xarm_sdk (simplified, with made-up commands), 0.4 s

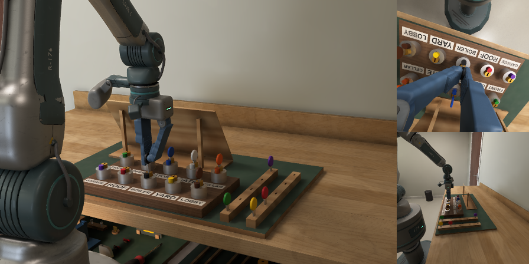R 382 197 96, -1 1 -100, -34 94 2, 4. Camera -228 -723 498, 61 74 -30, 76 -65 -5
arm.set_servo_cartesian([382.0, 196.9, 95.8, 179.0, -0.3, -160.1])
arm.set_gripper_position(35)

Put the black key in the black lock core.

arm.set_servo_cartesian([381.2, 196.5, 76.7, 179.1, -0.4, -160.1])
arm.set_gripper_position(0)
